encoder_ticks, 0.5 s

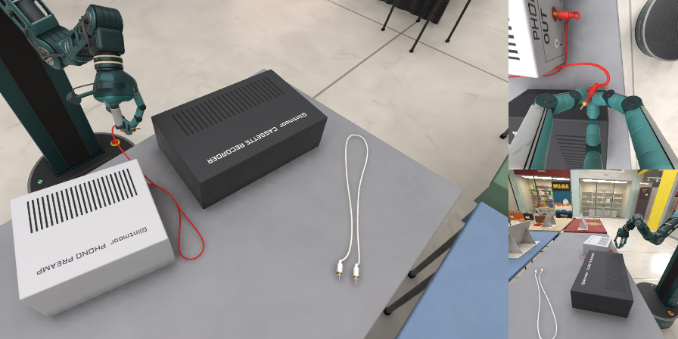R joints -16 34 96 -34 -98 -137, 580 81 948, 9 1 -100, -77 64 -7, 4, tips 0 -18 152, 6 4 149, -6 3 149. Torso joints 660. Base. Camera 1221 -126 1563, -42 45 -79, 68 73 6
1862,2435,3142,1666,936,485,4,0,-18,152,6,4,149,-6,3,149,660,0,0,2048

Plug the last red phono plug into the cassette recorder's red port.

1886,2418,2998,1601,920,711,32,0,18,130,-24,-14,119,24,-14,118,660,0,0,2048
